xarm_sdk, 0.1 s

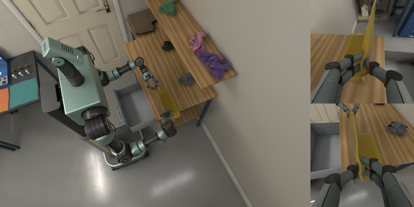R 464 -135 949, 20 72 -66, 98 -15 14, 0, tips 0 -7 146, 12 5 147, -12 5 147. L 465 102 938, 20 -72 -66, -98 -15 -14, 0, tips 0 10 146, 12 -7 147, -12 -5 147. Base. Camera 274 -607 2148, 11 43 -90, 93 -36 -6
right.set_servo_cartesian([463.7, -135.0, 948.5, 168.3, -47.5, 90.2])
right.set_gripper_position(0)
right.move_thumb(0.0, -6.7, 145.7)
right.move_index(11.5, 4.6, 147.4)
right.move_middle(-11.5, 4.7, 146.8)
left.set_servo_cartesian([465.1, 102.5, 937.8, -168.3, -47.6, -90.1])
left.set_gripper_position(0)
left.move_thumb(0.0, 10.2, 145.7)
left.move_index(11.5, -7.3, 146.9)
left.move_middle(-11.5, -5.3, 146.9)
base.move(0.0, 0.0, 0.0)

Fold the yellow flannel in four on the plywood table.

right.set_servo_cartesian([453.2, -135.2, 938.4, 168.3, -47.5, 90.2])
right.move_thumb(0.0, 16.7, 132.2)
right.move_index(11.5, -15.0, 137.0)
right.move_middle(-11.5, -13.1, 137.3)
left.set_servo_cartesian([454.5, 103.3, 927.5, -168.4, -47.6, -90.1])
left.move_thumb(0.0, -13.0, 132.7)
left.move_index(11.5, 10.8, 138.0)
left.move_middle(-11.5, 12.1, 137.9)
